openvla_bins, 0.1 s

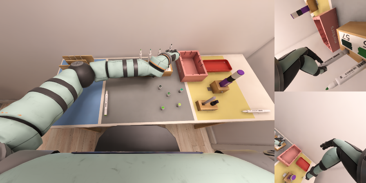R 396 -255 159, 0 44 90, 0 -90 44, 81, tips 13 -10 103, 18 89 104, 3 90 105. L 174 -216 559, -1 -70 72, -100 2 1, 4, tips 13 -28 104, 13 -51 105, 5 -38 54. Base. Head 0 57. Camera 552, 0 -43 -90

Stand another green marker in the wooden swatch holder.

128 128 128 128 128 128 255 128 128 128 128 128 128 128 128 128 128 131 133 128 128 128 2 128 128 128 128 128 128 128 128 128 128 128 128 128 128
